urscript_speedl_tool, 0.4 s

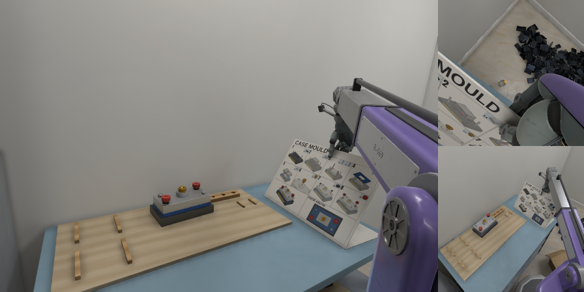R 449 231 910, -44 87 -22, 78 49 39, 0, tips 15 40 122, 23 53 120, 8 52 123, -8 30 72, -17 31 64. Base. Camera 473, 1 23 97, 100 -4 0

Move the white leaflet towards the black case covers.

speedl(in_tool([0.001, -0.061, 0.003, -0.20, -0.01, 0.00]), a=5)
rq_move(255)
set_thumb([0.000, 0.000, 0.000])
set_index([0.000, 0.000, 0.000])
set_middle([0.000, 0.000, 0.000])
set_ring([0.001, -0.004, -0.013])
set_little([0.001, 0.000, -0.007])
set_base([0.000, 0.000, 0.000])
